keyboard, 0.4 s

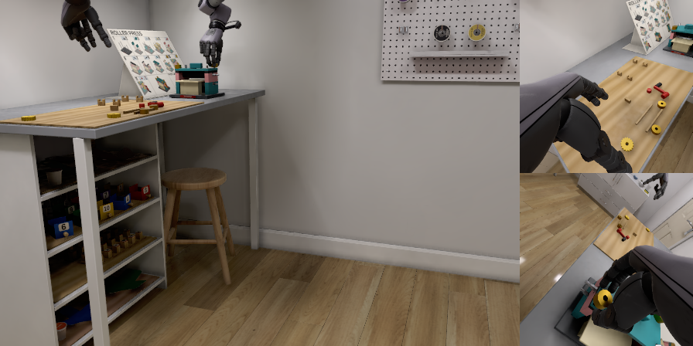R -181 62 2081, -1 100 1, -32 1 -95, 34, tips 15 22 124, 23 71 125, 5 72 125, -11 40 66, -27 38 59. L -432 -12 1397, 34 91 26, 66 -3 -75, 96, tips 15 10 124, 26 -104 125, 5 -104 126, -11 -40 66, -27 -38 59. Base. Camera 998, 0 24 97, 100 1 0

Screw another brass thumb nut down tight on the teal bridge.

R> f1 s1 q9 x13 thumb 0 3 0 index -1 -6 0 middle 0 -4 0
